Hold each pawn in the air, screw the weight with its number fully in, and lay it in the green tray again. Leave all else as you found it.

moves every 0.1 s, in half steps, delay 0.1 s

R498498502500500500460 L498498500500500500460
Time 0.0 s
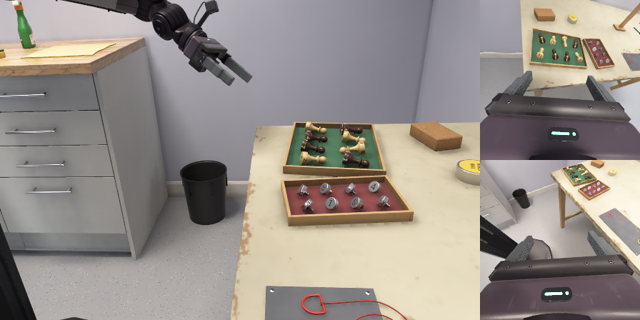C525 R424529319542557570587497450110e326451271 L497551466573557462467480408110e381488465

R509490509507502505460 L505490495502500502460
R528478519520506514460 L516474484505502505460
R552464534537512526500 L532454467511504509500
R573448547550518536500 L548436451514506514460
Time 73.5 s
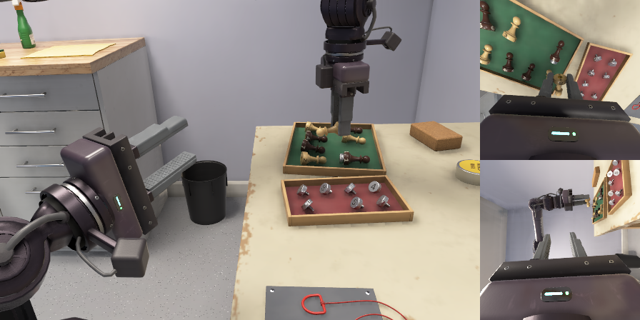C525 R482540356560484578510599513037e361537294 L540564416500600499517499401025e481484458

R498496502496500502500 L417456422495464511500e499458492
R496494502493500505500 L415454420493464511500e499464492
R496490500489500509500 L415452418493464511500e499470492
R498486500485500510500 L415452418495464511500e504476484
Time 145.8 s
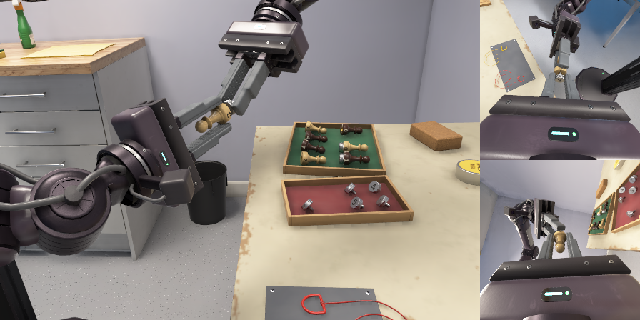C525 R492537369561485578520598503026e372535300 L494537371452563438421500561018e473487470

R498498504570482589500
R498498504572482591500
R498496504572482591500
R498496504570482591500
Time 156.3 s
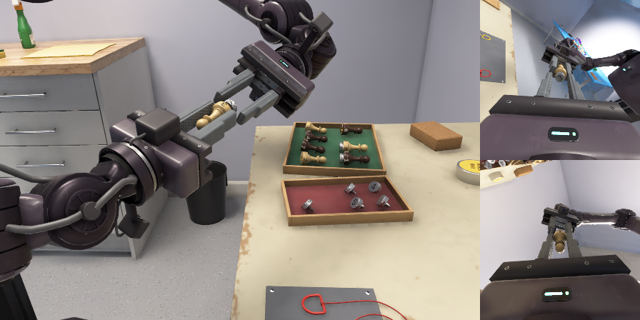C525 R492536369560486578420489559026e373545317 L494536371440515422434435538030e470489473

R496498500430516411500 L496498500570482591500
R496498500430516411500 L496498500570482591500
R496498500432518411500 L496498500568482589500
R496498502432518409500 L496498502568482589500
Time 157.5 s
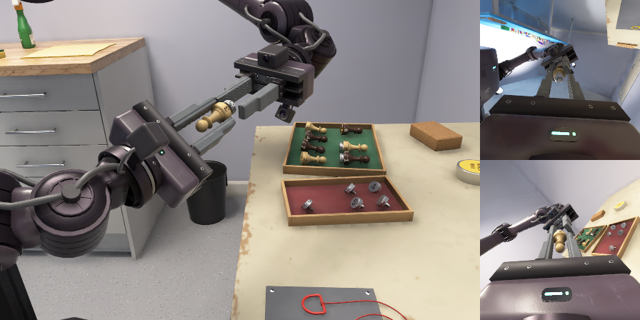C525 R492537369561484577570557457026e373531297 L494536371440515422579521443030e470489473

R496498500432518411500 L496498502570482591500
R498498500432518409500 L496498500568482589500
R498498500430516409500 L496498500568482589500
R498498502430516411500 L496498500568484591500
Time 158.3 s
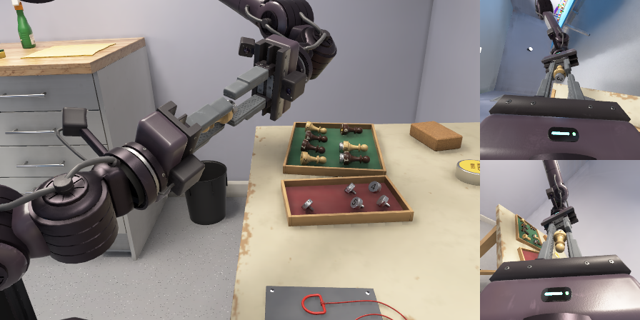C525 R492537369559484579534416457026e381517293 L494536371440515422488595528030e470489473

R496498500
hold
hold
hold
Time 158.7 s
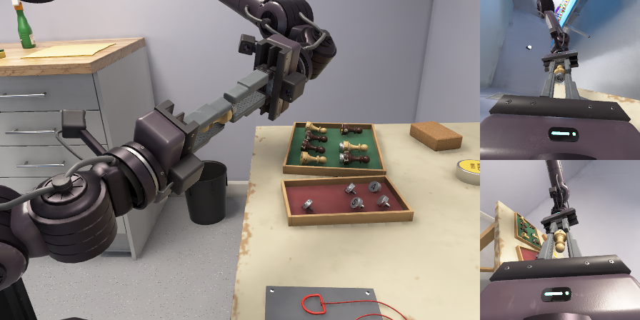C525 R492537369560484579533416458026e381517293 L494536371440515422487595529019e470489473

hold
R496498500514496518500 L496498500488502482500
R496498502540490553500 L496498500460510447500
R496498502561484580500 L496498500439516418500
R496498502568482587500 L494498497432516409500
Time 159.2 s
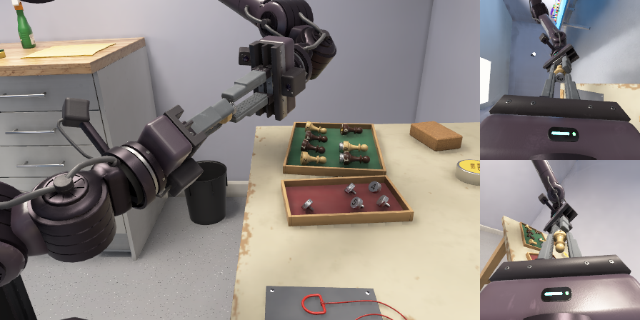C525 R492537369560484578555438445026e379519293 L494536371440515422514599508019e470489473

R496498502570482589500 L494500497430516409500
R496498502570484589500 L494498497430518409500
R498498502570484589500 L496498498432518409500
R498498502570482589500 L496498498432518409500
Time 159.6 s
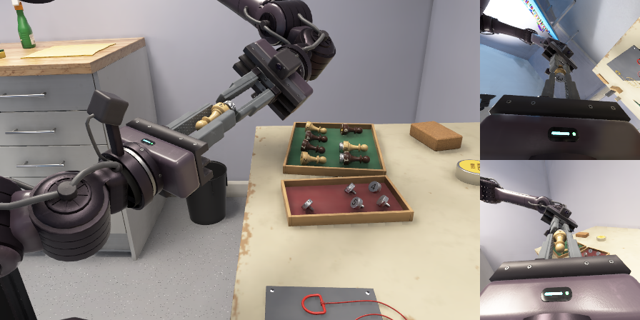C525 R492537369561483577579520442026e375526295 L494536371440515422569558458019e470489473

R498498502568482589500 L496498500432516409500
R496498504568482589500 L496498500432516409500
R496496504568482589500 L496498500430516409500
R496496502570482591500 L496498498430516409500
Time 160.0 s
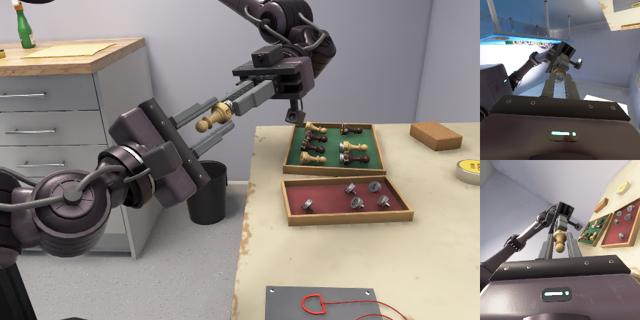C525 R492537369561484577546587482026e372533299 L493536371439515422574476438019e470489473

R498498502570484591500 L496498498430516409500
R498498502568484589500 L496500498432516409500
R498496502570482589500 L496498498432516409500
R498496502570482589500 L496498500430516409500
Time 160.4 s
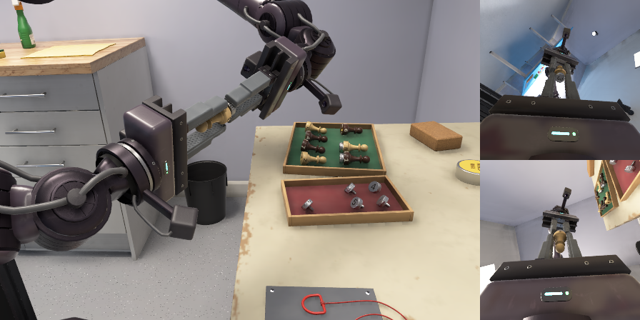C525 R492537369562486577478591534026e371539304 L493536371440515422526411463019e470488473

R498496504568482589500 L496498500430518407500
R498498502568482589500 L496500500432518408500
R498498502570482589500 L496500500432516409500
R498498502570482589500 L496498500432516409500
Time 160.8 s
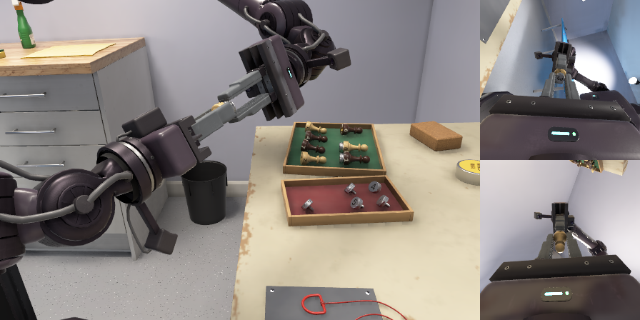C525 R492537369561486578427529562026e372544311 L494536371440515422458411515019e470489473

R498496502568482589500 L496498500432518409500
R498498502570482589500 L494498499432518409500
R498498502570482589500 L494498499432516409500
R498498502570482589500 L494498499430518409500
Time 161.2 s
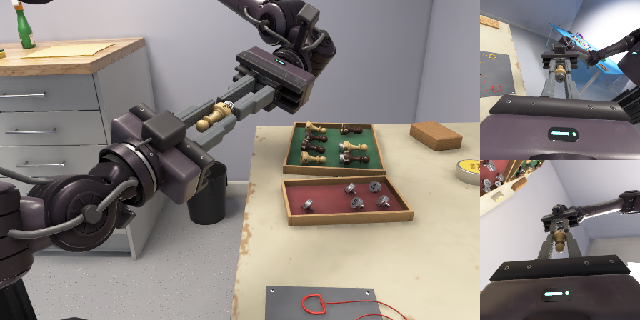C525 R492537369560486579429445544026e374546319 L494537371440515422421475556019e470488473

R498498502556486571500 L496498500444516427500
R498498502528494535500 L496498500472508463500
hold
L494498499
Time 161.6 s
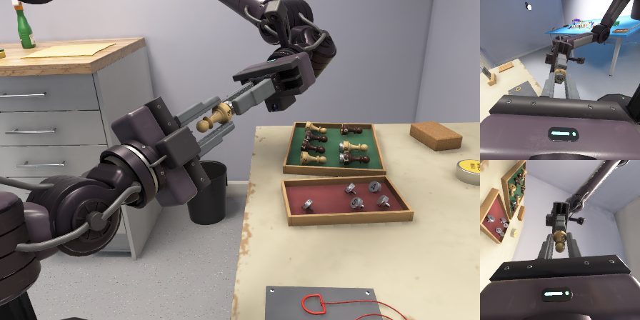C525 R492537369560485579457411516026e376547325 L494536371439515422427528562019e471488473

hold
L494498499500498500512
hold
hold
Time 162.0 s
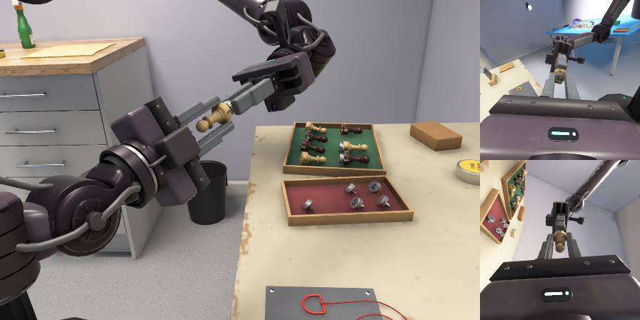C525 R492537369559485579457411516026e376547325 L493536371440515421427528562019e470488473

R498498500
L496498500
hold
R496498500486504482500 L498498502514498518500
R496496500458510447500 L498498504540490553500
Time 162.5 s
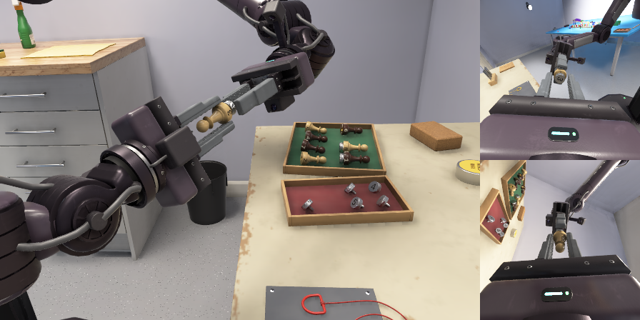C525 R492537369560485579455412517026e376547325 L493537371440515422426526562031e470488473

R496496500439516420500 L498496502561484580500
R496498500432516411500 L496498502568482589500
R496500500430518411500 L496498502570482591500
R496496500430518411500 L496498502570482591500
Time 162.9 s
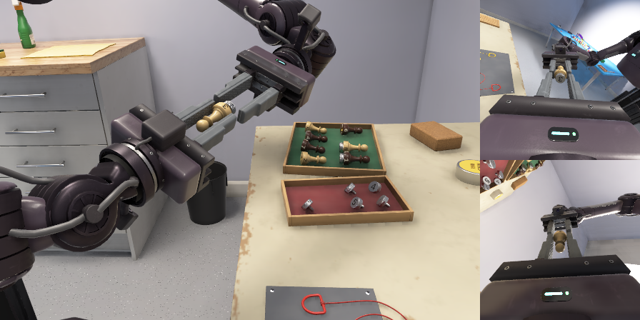C525 R492537369560486579422468553026e374546319 L494537371440515422426453548031e470488473

R496498502430518411500 L496496500568482589500
R496498502430518409500 L496498502568482589500
R496498502432518411500 L496498502568482591500
R496498500430518411500 L496498502570482591500
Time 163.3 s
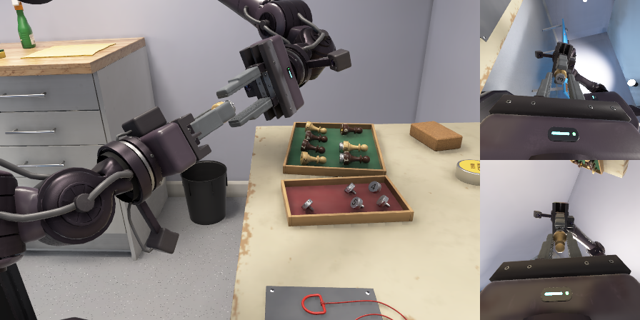C525 R492537369561487578437552558026e372544311 L494536371440515422475403500031e470488473

R496498500430518409500 L496498500570482591500
R496498500432518409500 L496498500568482589500
R498498500432518411500 L496498502568484589500
R498500500430518411500 L496498502570484591500
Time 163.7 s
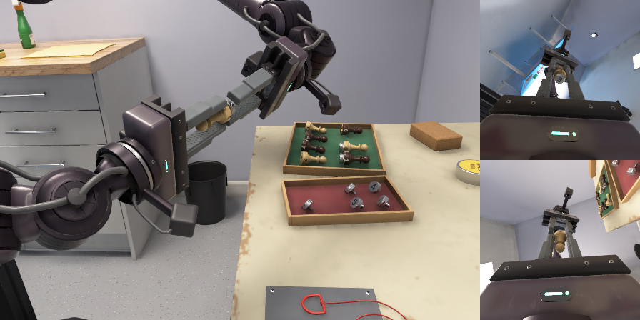C525 R492537369562485577498598520026e371540304 L494537371440515422543423452031e470488473

R496500502430518411500 L496498500570482591500
R496498500432518411500 L496498502570482589500
R496498500432516411500 L494498501568482589500
R498498500430516409500 L494496501568482591500
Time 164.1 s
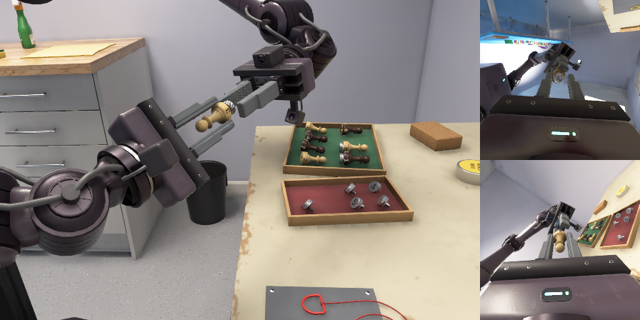C525 R492537369562484577560573467026e372534298 L494536371440515422579500439031e471489473

R498498500430518409500 L496498502570482591500
R498498500432518411500 L496498500570482589500
R498498500432518411500 L496496500568482589500
R498498500430518409500 L496496502568482591500
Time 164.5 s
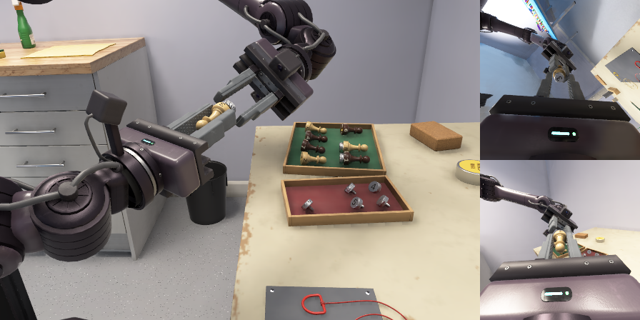C525 R492537369561483578578495438026e375527295 L494537371440516422558576471031e470488473

R498498502430518411500 L494498501568482591500
R498498502432516411500 L496498502568482591500
R496498500444512427500 L496498502556486573482
R496498500472508465500 L496498500528494537500
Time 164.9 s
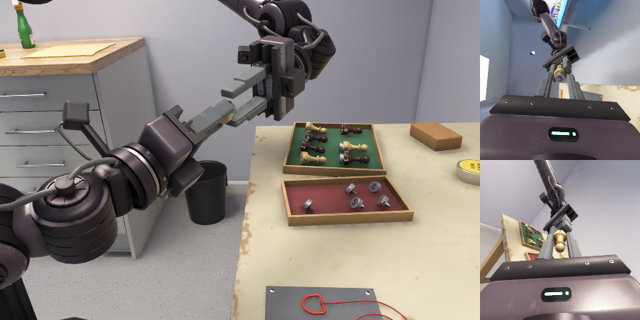C525 R492537369559483579541422453026e380519294 L494536371440515421496597522031e470488473

R496498500493502491500
R496496500
L496498502
hold
R498498502514496518500 L496498502488502482500
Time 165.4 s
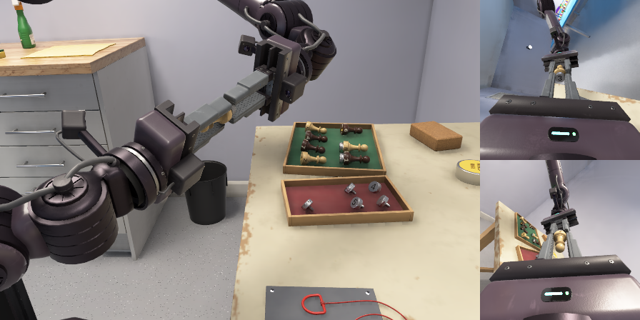C525 R492537369559483579533415458026e381517293 L494536371440515422486595528019e471488473

R498498502542490553500 L494498501460510445500
R496498500561484580500 L494498499439516418500
R496498500568484589500 L492498499432518411500
R496498500570484589500 L494498499432518409500
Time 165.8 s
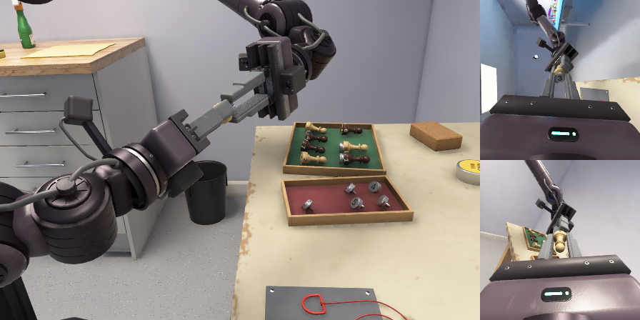C525 R492537369559483579562447442026e378521294 L494536371440515422522597502019e470488473

R496498502570484589500 L494500499432516409500
R496498502570482589500 L494500499430516409500
R496496502570482589500 L494498499430516407500
R498496502570482589500e492524515 L496498500432516408500
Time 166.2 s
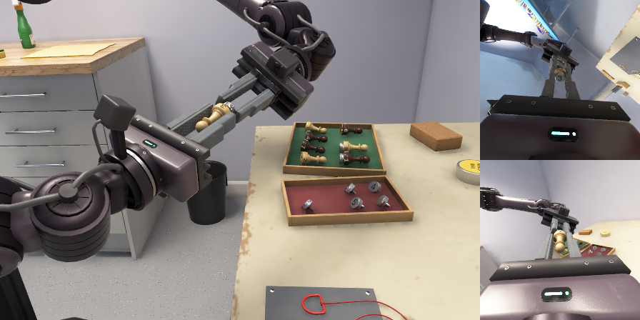C525 R492537369561483577578530445026e374529296 L493536371440514422573549453019e471488473

R498496502568484589500 L496498500432516409500
R496496502568484589500 L496498500432516409500
R496496504570482589500 L496500500432516409500
R496496504570482587500 L496498500432516409500
